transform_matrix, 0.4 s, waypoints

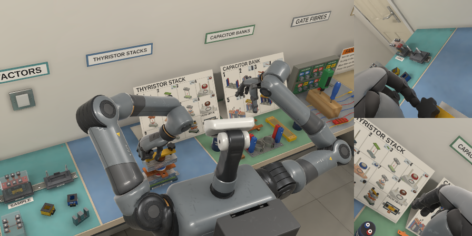R 458 -351 322, 0 0 -100, 100 0 0, 96, tips 17 -13 122, 29 106 124, 6 107 125, -18 107 121. L 417 81 183, 1 -1 -100, -29 -96 0, 22, tips 17 -20 124, 26 -73 125, 6 -44 75, -13 -40 67. Base. Camera -465 414 1126, 70 -35 -62, -39 -92 7
right matrix: 0.000 1.000 0.001 0.458 1.000 0.000 -0.001 -0.351 -0.001 0.001 -1.000 0.322; gripper: 0.096; thumb: 0.017 -0.013 0.122; index: 0.029 0.106 0.124; middle: 0.006 0.107 0.125; ring: -0.018 0.107 0.121
left matrix: 0.956 -0.292 0.009 0.417 -0.292 -0.957 -0.005 0.081 0.010 0.002 -1.000 0.183; gripper: 0.022; thumb: 0.017 -0.020 0.124; index: 0.026 -0.073 0.125; middle: 0.006 -0.044 0.075; ring: -0.013 -0.040 0.067
base: 0.000 0.000 0.000

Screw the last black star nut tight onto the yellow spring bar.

right matrix: 0.000 1.000 0.000 0.460 1.000 0.000 0.000 -0.352 0.000 0.000 -1.000 0.320
left matrix: 0.956 -0.292 0.004 0.456 -0.292 -0.956 -0.002 0.077 0.005 0.001 -1.000 0.183; gripper: 0.021; thumb: 0.017 -0.020 0.123; index: 0.026 -0.072 0.125; middle: 0.006 -0.044 0.074
